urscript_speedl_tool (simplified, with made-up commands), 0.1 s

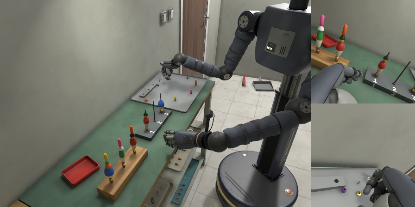R 31 671 1368, -18 98 11, -37 -17 92, 12, tips 18 28 107, 17 66 108, 7 44 74, -10 40 66, -22 39 59. L 72 644 763, -9 54 84, 100 4 8, 96, tips 15 12 123, 21 -106 124, 4 -106 125, -12 -107 122, -28 -104 102. Base. Camera 755, -3 54 84, 100 5 0

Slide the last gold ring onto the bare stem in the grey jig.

right: speedl(in_tool([-0.055, 0.093, 0.034, 0.04, 0.32, 0.69]), a=5)
right: rq_move(224)
right: set_thumb([0.000, 0.000, 0.000])
right: set_index([0.000, 0.000, 0.000])
right: set_middle([0.000, 0.000, 0.000])
right: set_ring([0.000, 0.000, 0.000])
right: set_little([0.000, 0.000, 0.000])
left: speedl(in_tool([0.000, 0.000, 0.000, 0.00, 0.00, 0.00]), a=5)
left: rq_move(0)
left: set_thumb([0.000, 0.000, 0.000])
left: set_index([0.000, 0.000, 0.000])
left: set_middle([0.000, 0.000, 0.000])
left: set_ring([0.000, 0.000, 0.000])
left: set_little([0.000, 0.000, 0.000])
set_base([0.000, 0.000, 0.00])
